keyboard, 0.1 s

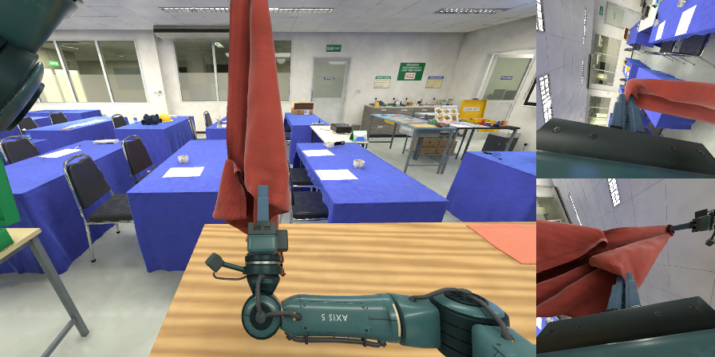R -10 204 385, -1 -66 75, -1 -75 -66, 3. L -47 -187 477, 0 18 98, 0 98 -18, 4. Base. Head 0 24. Camera 1454, 0 41 91, 100 0 0

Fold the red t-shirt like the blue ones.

R> d1 r3 s11 x3 L> x4
